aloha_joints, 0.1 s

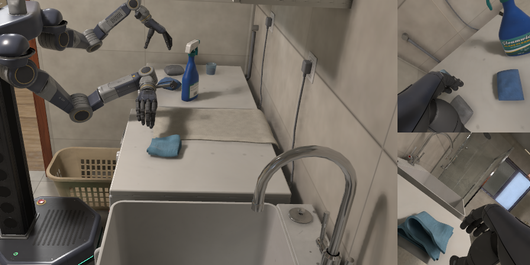R joints -44 50 29 65 -100 -108 75, 526 -191 75, 3 -57 -82, 4 -82 57, 50, tips 15 14 125, 21 79 126, 4 79 125, -13 79 122, -27 81 110. L joints 68 77 -46 83 65 -93 1, 516 447 178, 0 0 -100, -100 0 0, 96, tips 15 12 123, 21 -106 124, 4 -106 125, -13 -107 122, -28 -104 102. Torso joints 500. Camera 620 -1495 744, 6 88 -47, 100 -4 5
[1.181, 1.335, -0.797, 1.454, 1.137, -1.629, 0.015, 1.00, 0.015, 0.012, 0.123, 0.021, -0.106, 0.124, 0.004, -0.106, 0.125, -0.013, -0.107, 0.122, -0.028, -0.104, 0.102, -0.769, 0.871, 0.511, 1.136, -1.741, -1.883, 1.305, 0.52, 0.015, 0.014, 0.125, 0.021, 0.079, 0.126, 0.004, 0.079, 0.125, -0.013, 0.079, 0.122, -0.027, 0.081, 0.110, 0.500]

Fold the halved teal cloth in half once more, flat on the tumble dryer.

[1.180, 1.338, -0.796, 1.452, 1.139, -1.631, 0.015, 1.00, 0.015, 0.012, 0.123, 0.021, -0.106, 0.124, 0.004, -0.106, 0.125, -0.013, -0.107, 0.122, -0.028, -0.104, 0.102, -0.766, 0.882, 0.525, 1.115, -1.749, -1.875, 1.319, 0.52, 0.015, 0.016, 0.125, 0.021, 0.078, 0.126, 0.004, 0.078, 0.125, -0.013, 0.078, 0.122, -0.027, 0.081, 0.110, 0.499]
